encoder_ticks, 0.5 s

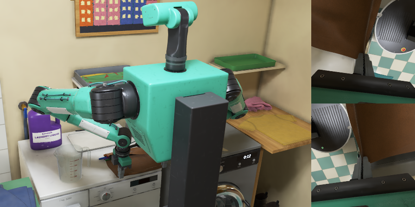R joints 43 45 -93 128 35 -82 -2, 328 -154 30, 10 1 -99, 99 -1 10, 2. L joints 76 21 -128 123 45 -67 27, 333 75 29, 11 -1 -99, -99 2 -11, 2. Torso joints 802. Base. Camera -1005 691 991, 80 -47 -38, -49 -87 5
2540,2563,990,3509,2452,1111,2028,2,2915,2286,589,3452,2563,1286,2360,2,802,0,0,2048

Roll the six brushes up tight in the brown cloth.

2506,2568,965,3554,2399,1087,2069,5,2882,2274,577,3495,2516,1241,2420,5,801,0,0,2048
